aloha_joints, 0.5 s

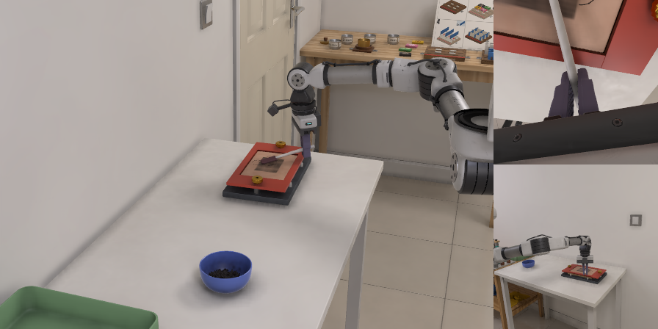R joints 75 104 -102 76 104 -87 -30, 700 -388 71, -8 -4 -100, 47 -89 0, 7. Torso joints 573. Base. Camera 277 1358 825, 30 -86 -41, -95 -33 0
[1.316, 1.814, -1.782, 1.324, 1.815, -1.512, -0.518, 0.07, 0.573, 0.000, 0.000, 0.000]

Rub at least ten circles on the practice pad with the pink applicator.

[1.418, 1.854, -1.796, 1.457, 1.817, -1.494, -0.495, 0.00, 0.573, 0.000, 0.000, 0.000]
